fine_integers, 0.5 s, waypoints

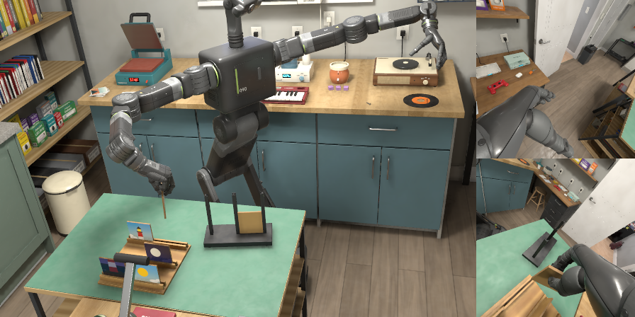R 347 -591 272, -8 3 -100, 52 86 -2, 2, tips 15 37 124, 23 53 126, 6 55 125, -10 43 56, -22 41 51. L 498 572 451, -2 -74 -68, -94 -21 25, 96, tips 15 12 123, 21 -106 124, 4 -106 125, -13 -107 122, -28 -104 102. Base. Camera 1719 -1150 1215, -73 46 -50, 58 81 -9
34696,-59089,27158,-8192,-29414,-29,183,1499,3684,12432,2330,5274,12591,631,5460,12506,-1014,4281,5603,-2179,4149,5105,49829,57201,45054,19443,-13914,5950,9600,1504,1197,12309,2110,-10565,12424,399,-10618,12530,-1255,-10692,12154,-2815,-10436,10223,0,0,0

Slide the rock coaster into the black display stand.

36618,-53077,29559,1049,-30338,-98,0,1637,4593,12152,2189,4644,12364,559,5156,12358,-1051,4232,5578,-2121,4107,5183,49859,57234,45027,19437,-13912,5960,9600,1501,1195,12310,2112,-10563,12425,399,-10617,12531,-1257,-10692,12153,-2816,-10435,10223,-2,-3,1
